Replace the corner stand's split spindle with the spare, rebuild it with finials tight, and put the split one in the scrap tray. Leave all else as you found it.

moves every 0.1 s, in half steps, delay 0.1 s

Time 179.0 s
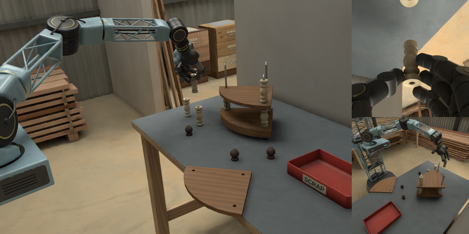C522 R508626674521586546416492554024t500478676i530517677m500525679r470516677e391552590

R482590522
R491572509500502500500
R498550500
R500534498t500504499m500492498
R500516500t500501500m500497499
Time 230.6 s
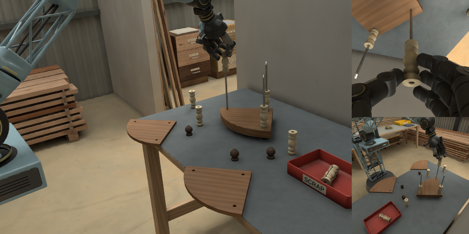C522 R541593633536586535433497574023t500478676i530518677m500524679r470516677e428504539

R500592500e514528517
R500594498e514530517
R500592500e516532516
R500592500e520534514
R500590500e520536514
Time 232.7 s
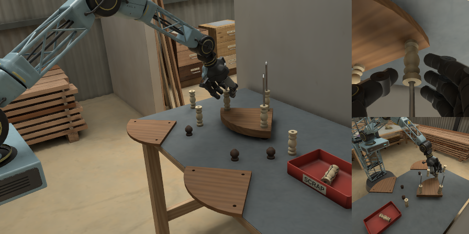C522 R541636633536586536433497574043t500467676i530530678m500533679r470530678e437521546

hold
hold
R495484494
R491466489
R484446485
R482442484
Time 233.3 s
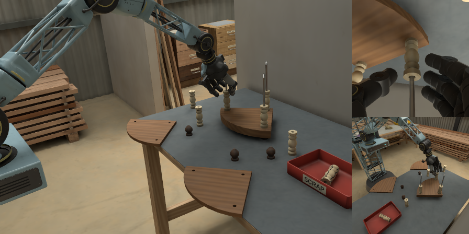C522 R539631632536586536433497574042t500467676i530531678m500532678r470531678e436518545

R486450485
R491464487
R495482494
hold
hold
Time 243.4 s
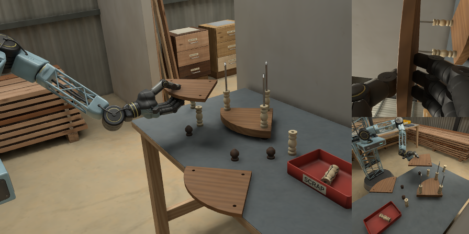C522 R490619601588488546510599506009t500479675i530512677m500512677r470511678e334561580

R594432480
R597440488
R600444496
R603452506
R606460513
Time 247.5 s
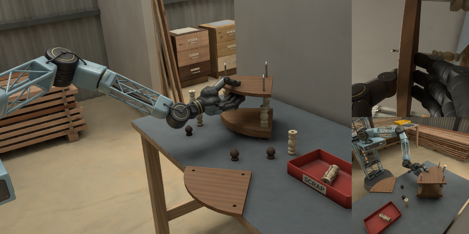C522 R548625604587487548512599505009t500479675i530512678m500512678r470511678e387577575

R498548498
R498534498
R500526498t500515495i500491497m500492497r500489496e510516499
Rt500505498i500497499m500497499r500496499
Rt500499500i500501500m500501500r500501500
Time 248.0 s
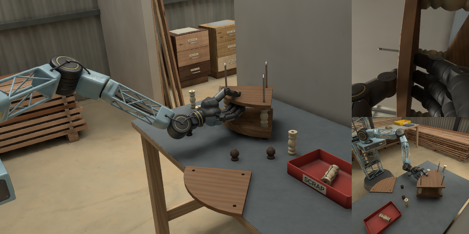C522 R548636604587487548512599505010t500479675i530512678m500512678r470511678e388585574

R500500500
Ri500501500m500501500r500501500
Rt500500499m500501500r500501500
Rt500498500i500503500m500503500r500503500
Rt500493500i500510500m500509500r500510500
Rt500487500i500514500m500514500r500515500
Rt500487500i500515500m500515500r500516500
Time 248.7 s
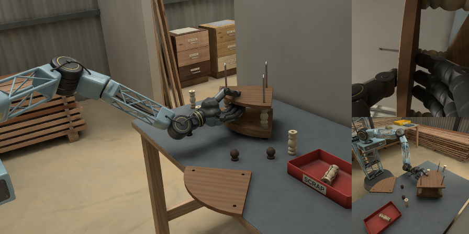C522 R548636604587486548513599505018t500475675i530517678m500516678r470516678e389585574

Rt500491500
Rt500497500i500505500m500506500
hold
Rt500502500
Rt500503500
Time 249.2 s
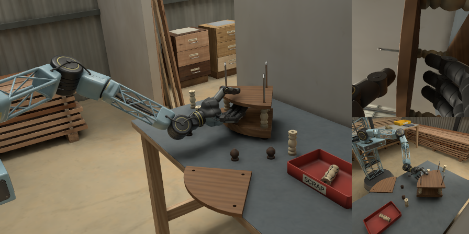C522 R548636604587486548513599505044t500464676i530531678m500531678r470531678e389585574

hold
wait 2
R479498488
R455498474
R426498459
R419500450500500504500
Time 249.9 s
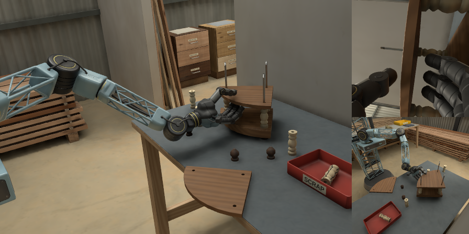C522 R542635600587486548513599505042t500466676i530531678m500532678r470531678e386584575

R450502441498504518500e453456513
R496500436496508537500
R527498433495510547500
R536500436497512549500
R539500444499512548500
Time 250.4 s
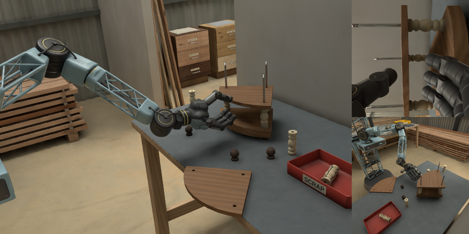C522 R537636585590509543489599503042t500466676i530531678m500532678r470532678e380568576

R541498450499514548500
R537496450505516548500
R530496455515518545500
R524496459523522544500
R522496460524524542500
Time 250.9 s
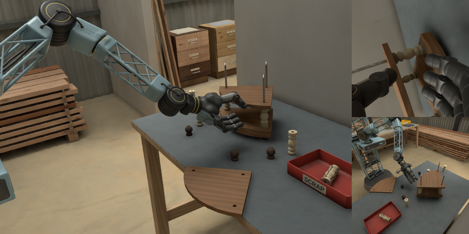C522 R545637573585540534453587514042t500466676i530531678m500532678r470532678e396538562

R518494460526524542500
R514496462530528539500
R512494465534532537500
R509496467534534537500
R510494465536536537500
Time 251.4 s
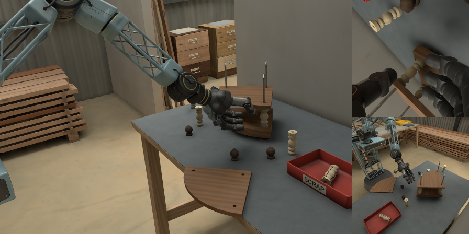C522 R549636563576559527437560548042t500466676i530531678m500532678r470532678e412517539

R512492461540542538500
R508496459544550540500
R513494450544556542500
R524496437543560546500
R536498424537558547500
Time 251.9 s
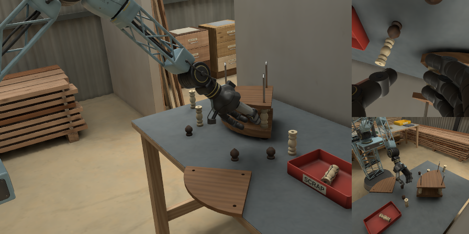C522 R551635554566571522449521584042t500466676i530531678m500532678r470532678e425506514

R552502418520538538500e564518401
R558506422503514528500e560532420
R554508438494496517500
R540506458491490509500
R520502480494490503500
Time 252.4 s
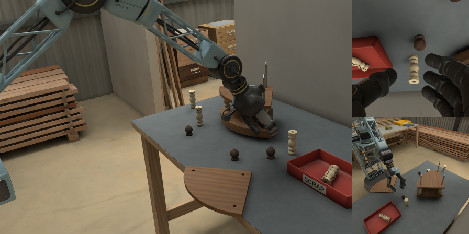C522 R563636535549586517471498596042t500466676i530531678m500532678r470532678e440510492

hold
hold
hold
hold
B505500500
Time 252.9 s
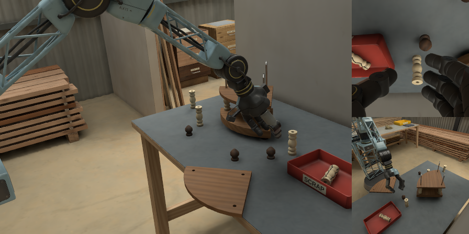C522 R565636533548586517468500595042t500466676i530531678m500532678r470532678e442512488

R500500500 B518500500
B535500500
B545500500
B544500500
B533500500
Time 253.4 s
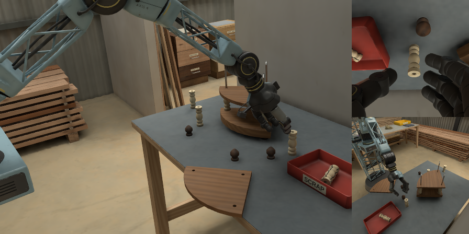C522 R575636540548586517468500595042t500466676i530531678m500532678r470532678e452512495

B517500499
hold
hold
hold
hold
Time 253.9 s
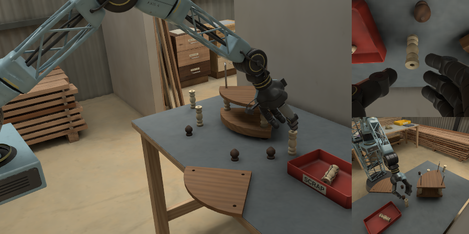C522 R582636544548586516468500595042t500466676i530531678m500532678r470532678e459512500

hold
hold
R504516504
R509534505
R515548509
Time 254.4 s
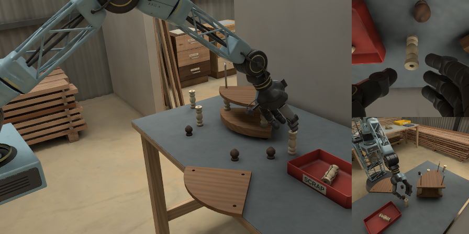C522 R582637544548586516468500595042t500466676i530531678m500532678r470532678e459513500

R519548508
R519542508
R517532506
R508518503
hold
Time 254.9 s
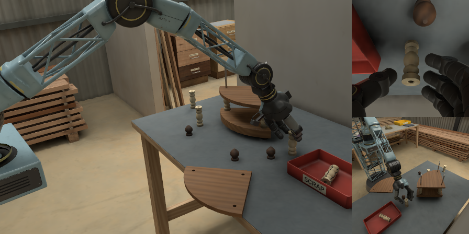C522 R586648546547586516468500595042t500466676i530531678m500532678r470532678e465522502

hold
Rt500501500i500498500m500498500r500498500
Rt500504500i500494500m500495500r500495500
Rt500508500i500491500m500492500r500491500
Rt500511500i500489500m500490500r500489500
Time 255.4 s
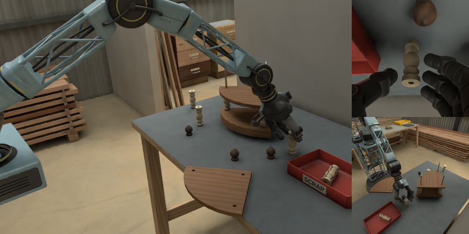C522 R586648546548586516468500595040t500467675i530530678m500530678r470530678e465522502

Rt500511500i500495500m500489500r500489500
Rt500504500i500494500m500495500r500495500
Rt500501500i500499500m500498499r500500499
Rt500503498i500498499m500496498r500500499
Rt500506498i500498499m500494498r500499499
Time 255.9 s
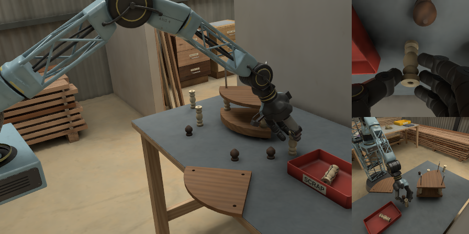C522 R586648546548586516468500595027t500474676i530519678m500524679r470519678e465522502

Rt500508497i500497499r500497499
Rt500507498
Rt500507498m500492498
hold
Ri500499499r500499500
Rm500491497
hold
R500488500
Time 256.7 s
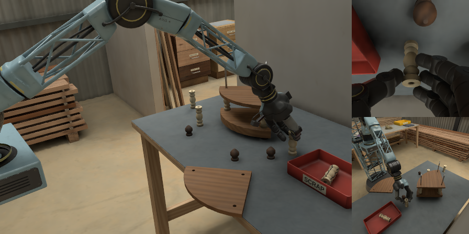C522 R586648546548586516468500595025t500477675i530516677m500525679r470516677e465522502

R500466500
R498434504
R495408513500498500500
R490396523
R485392530502496502500
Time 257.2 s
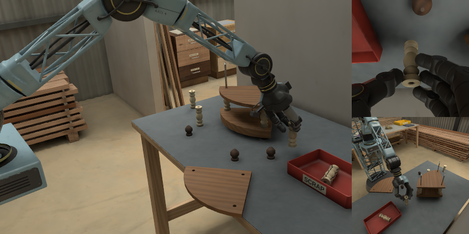C522 R586637547548586517468500595025t500477675i530516676m500525679r470516677e462516501

R482392536502494502500
R482392536
R480394540500494500500
R480394540500494502500
R480394540502494502500e466464505
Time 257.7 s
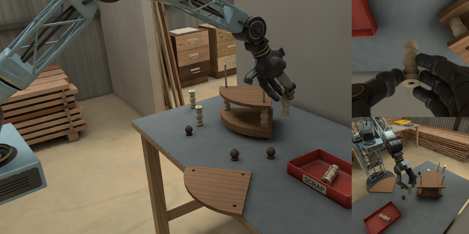C522 R582610556547586519464499593025t500477675i530516676m500525679r470516677e453504500

R477396547502494502500e467468507
R471402555502492502500e469472509
R470408561502492500500e473478511
R468416566502492502500
R467424568502490502500
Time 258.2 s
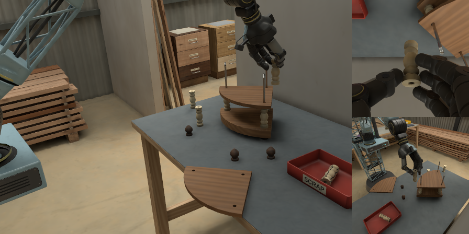C522 R575585568545586524458497591025t500477675i530516676m500525679r470516677e445496502

R472446557502492502500
R480482538502494500500
R490506521
hold
hold
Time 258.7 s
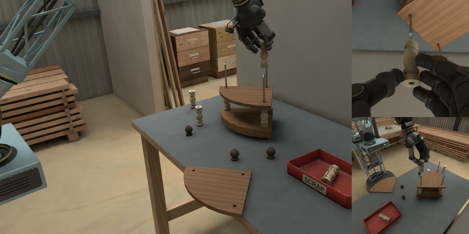C522 R569574580543586527453496588025t500477675i530516676m500525679r470516677e441495505

hold
R500502500
R500506500
R500510500498500500500
R500512500
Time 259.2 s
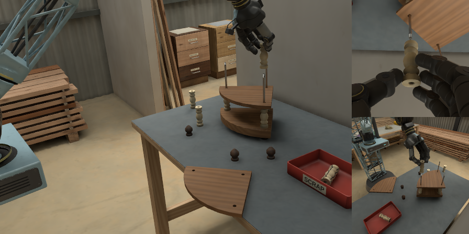C522 R569576581543586527453495588025t500477675i530516676m500525679r470516677e442495505

R498514502
R498514502
R500512500
R500512500498500500500
R500512500
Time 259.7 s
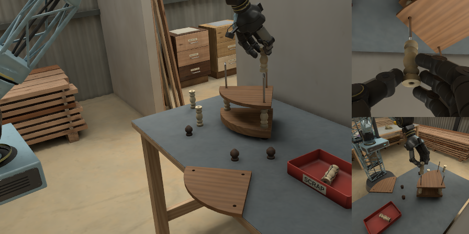C522 R569579581543586527453496588025t500477675i530516676m500525679r470516677e442496505

R498512502
R500510500
R500510498
R500510500
R500512500
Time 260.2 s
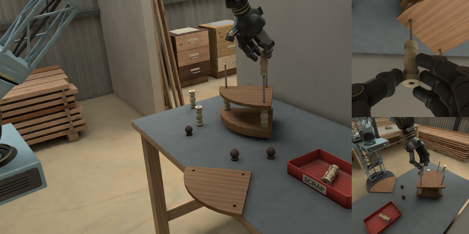C522 R569582581543587526453497588025t500477675i530516676m500525679r470516677e443496506

hold
hold
hold
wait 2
R500524500
R500552500t500505499m500490497
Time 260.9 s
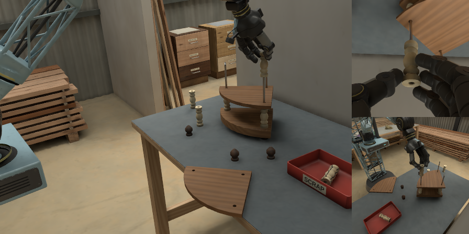C522 R569584581543587526453497588025t500477675i530516676m500525679r470516677e443497506

R500580500
R500590500
R498586500
R500576500
R500556500
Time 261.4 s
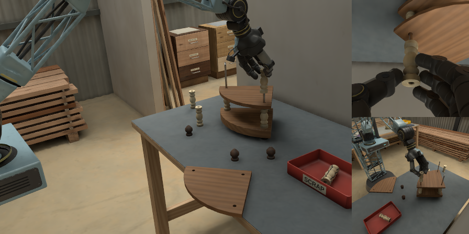C522 R569601581543587526453497588025t500476676i530516676m500524679r470516677e447501508

R500538500t500504499m500493498
R500518500t500501499m500497499
Rt500499500m500501500
Ri500501500r500501500
Rt500499500i500502500m500501500r500502500
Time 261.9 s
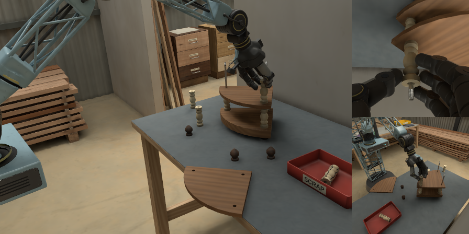C522 R569610581543587526453497588026t500476676i530516676m500525679r470516677e449504509

Rt500499500m500501500
Rt500496500i500504500m500503500r500504500
Rt500493500i500509501m500506500r500510501
Rt500492500i500512501m500507499r500512501
Ri500511501m500504499r500510501
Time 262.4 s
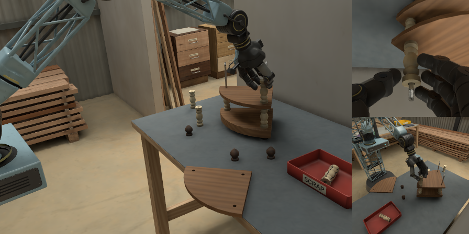C522 R569610581543587526453497588032t500473676i530519676m500528679r470519677e449504509

Rt500497500i500507501m500501500r500506501
Rm500499500
Rr500502500
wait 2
R491478495
R481456492
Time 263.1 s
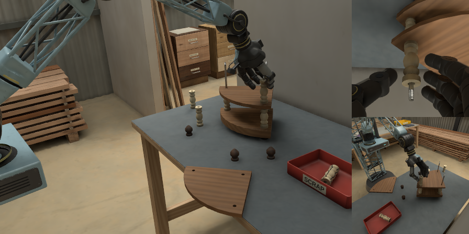C522 R569610581543587526453497588042t500466676i530531678m500532678r470531678e449504509

R461438496500498498500
R445444510500494500500
R429476535500490500500
R419512554498488500500
R414538567498488500500
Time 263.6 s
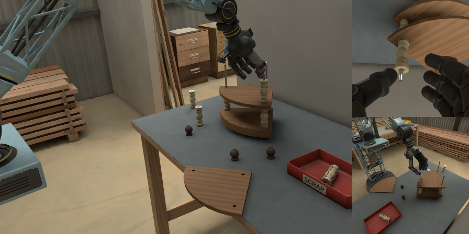C522 R559599583543586528450497587042t500466676i530531678m500532678r470531678e441494506

R413538571498488500500
R415534569500488500500e472492537
R417536573500486500500e474496539
R419540577500486500500
R424540578498486500500
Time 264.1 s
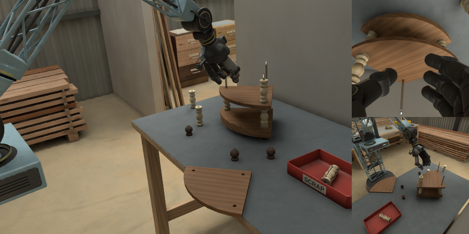C522 R538608601540586531441498581042t500466676i530531678m500532678r470531678e433492515

R430538582500486500500
R432538587500486500500
R439536591500488500500
R445536596500488500500
R452536599500488500500
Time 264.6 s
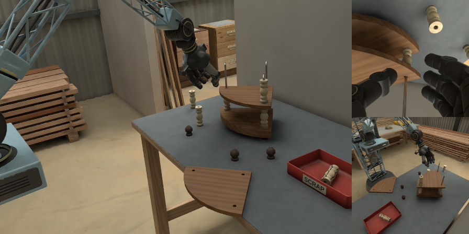C522 R520618622536586535432499573042t500466676i530531678m500532678r470531678e429496527

R456536599500486500500
R460534603500486500500
R464534604500488500500
R467534606502488500500
R465534606502488498500
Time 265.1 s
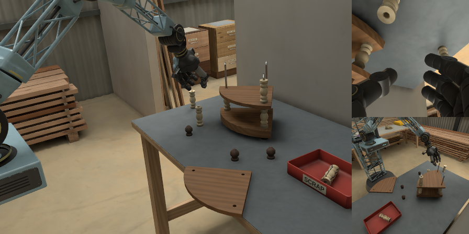C522 R510627648532587538424499565042t500466676i530531678m500532678r470531678e429508541

R466532600502488498500e492562559
R469530594500490498500e492564555
R475522573500492500500e494552543
R485516550502494500500
R492506525
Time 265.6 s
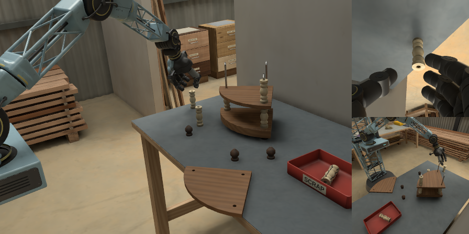C522 R502635672529587540419500558042t500466676i530531678m500532678r470531678e428524555

R497502508502498500500
hold
hold
hold
hold
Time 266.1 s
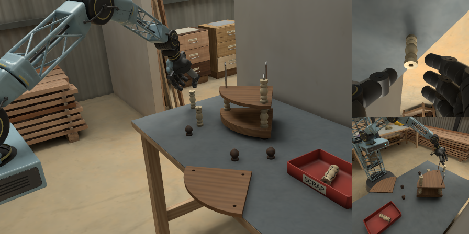C522 R501636675528586542418499557042t500466676i530531678m500532678r470531678e428526557

hold
R502498498
hold
hold
R502500500
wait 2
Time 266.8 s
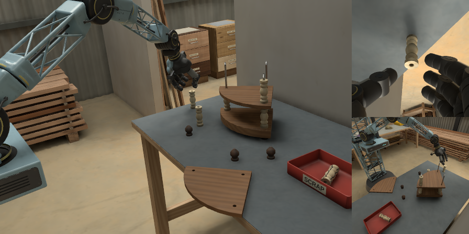C522 R501635675528586542418499557042t500466676i530531678m500532678r470531678e429526557

R502516504
R505534510
R508552515
R510552519
R510542519
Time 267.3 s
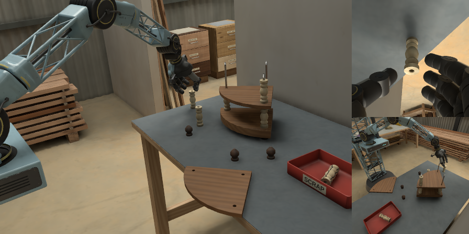C522 R502640676528587542418499557042t500466676i530531678m500532678r470531678e430531559

R510532515
R505518508
R502506502
hold
Rt500502500i500498500m500498500r500499500
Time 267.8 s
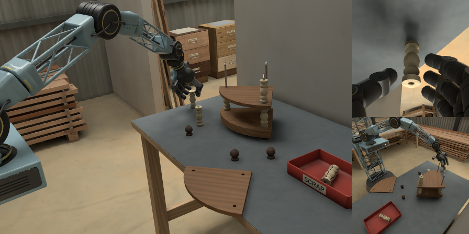C522 R504648680528587542418499557042t500466676i530531678m500532678r470531678e431539562

Rt500505500i500495500m500494500r500495500
Rt500509500i500492500m500491500r500492500
Rt500511500i500490500m500489500r500489500
Rt500511500i500490500m500494500r500489500
Rt500505500i500495500m500498500r500495500
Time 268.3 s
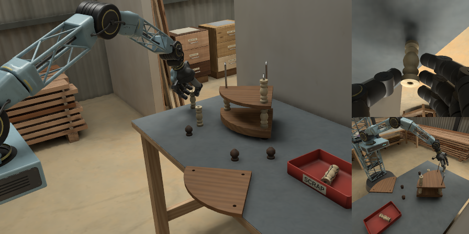C522 R504648680528586542418499557025t500475676i530522678m500523679r470523678e431538562

Rt500499500i500496500m500499499r500496500
Rt500503498i500500499m500494498r500501499
Rt500506497i500499499m500492497r500499499
Rt500509497i500499499m500492498r500498499
hold
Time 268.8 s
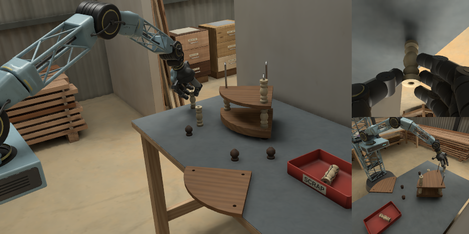C522 R504648680528586542418499557024t500477676i530518677m500524679r470518677e431538562

hold
R500476500i500499500
R502450498m500491497
R509420489500502500500
R518408476500504500500
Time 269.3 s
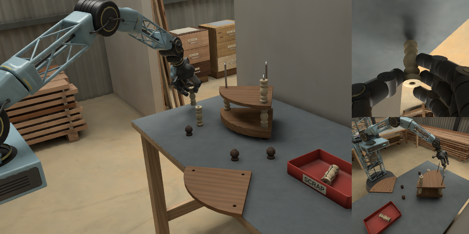C522 R504644680528586542418499557023t500478675i530517677m500525679r470516677e431536561

R530402463500506500500
R540402454500506502500
R543406447500508502500
R543408447500508502500
R541406446500508502500
